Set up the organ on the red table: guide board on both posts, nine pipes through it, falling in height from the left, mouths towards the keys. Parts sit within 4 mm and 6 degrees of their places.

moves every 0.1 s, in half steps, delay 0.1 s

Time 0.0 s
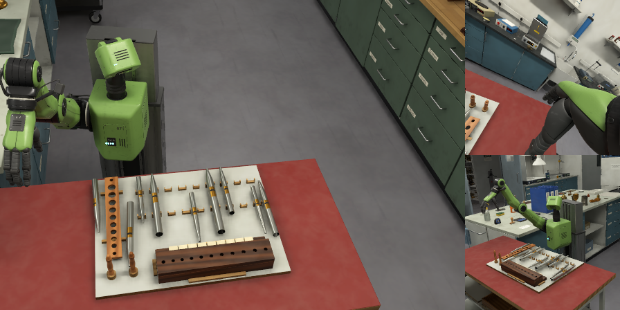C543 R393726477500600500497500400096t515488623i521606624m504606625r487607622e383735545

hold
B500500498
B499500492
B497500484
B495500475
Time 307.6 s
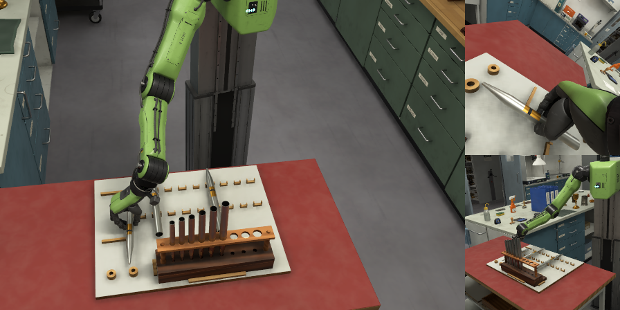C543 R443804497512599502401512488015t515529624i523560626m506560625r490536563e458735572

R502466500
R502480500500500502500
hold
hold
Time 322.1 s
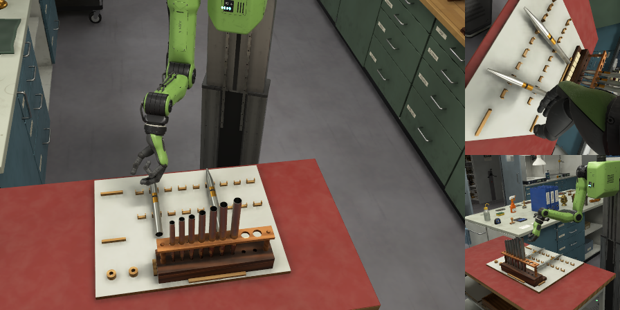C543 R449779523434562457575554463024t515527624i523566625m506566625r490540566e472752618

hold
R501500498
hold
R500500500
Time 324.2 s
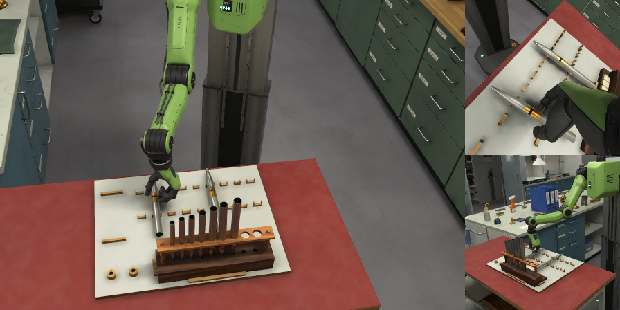C543 R460797521448584487584553512030t515524624i524569625m506569625r490540566e473738591

R506506500
R502502500502498500500
hold
hold
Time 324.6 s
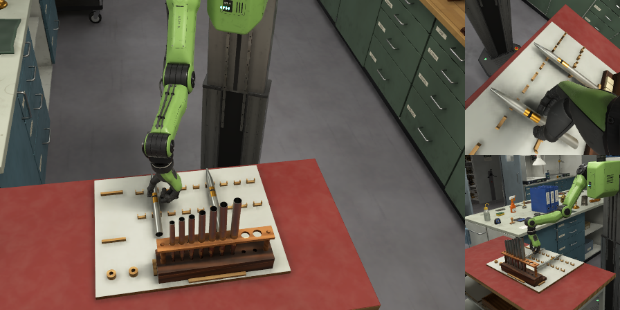C543 R461798521449585490584552516030t515524624i524569625m506569625r490540566e473736588

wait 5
R502512500
R502526500
R500530500
R498528499
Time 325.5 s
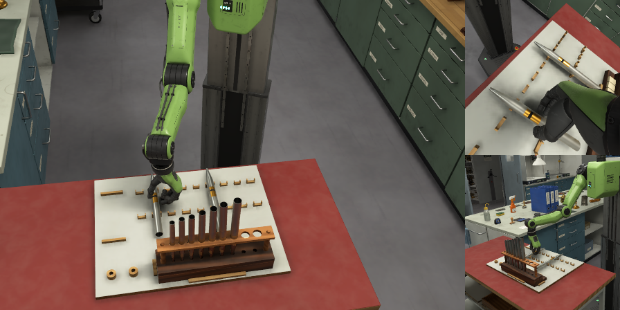C543 R461801521449585490584552516030t515524624i524569625m506569625r490540566e473736588

R498522499500500500500
R498514499
R498506500500500500500
hold
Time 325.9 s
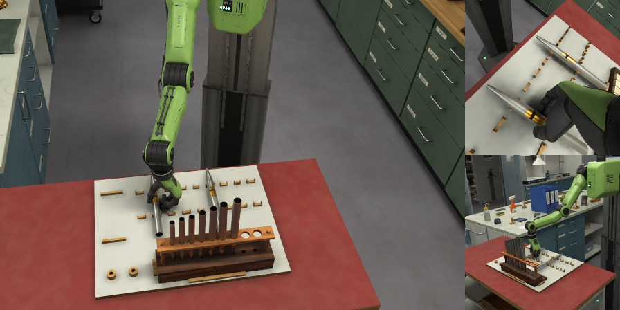C543 R461806521449585490584552516030t515524624i524569625m506569625r490540566e473734587

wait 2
Rt500504500i500497500m500495500
Rt500505500i500496500
Rt500505500i500496500m500494500
Rt500505500i500496500m500494500
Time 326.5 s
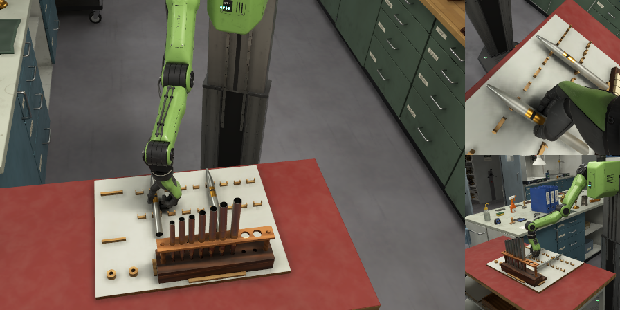C543 R461806521449585490584552516024t515527624i524567625m506566626r490540566e473734587

Rt500499500i500496500m500499500
Ri500496500
Rt500503499i499500500m500497499
Rt501514497i499497499m500493498r500500499
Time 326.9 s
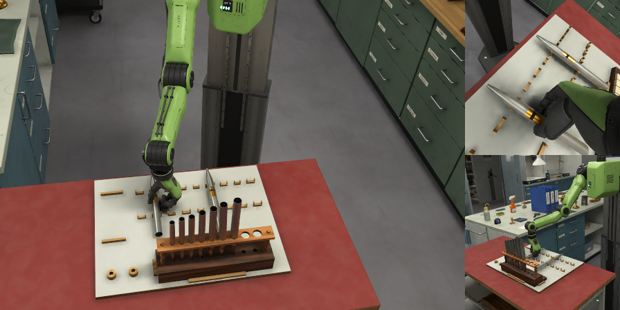C543 R461806521449585490584552516021t515527625i524563625m506563626r490540566e473734587

Rt502523493i499492497m499489496r500500497
Rt503528490i499488496m499486494
Rt502526490r500500497
Rr500500497
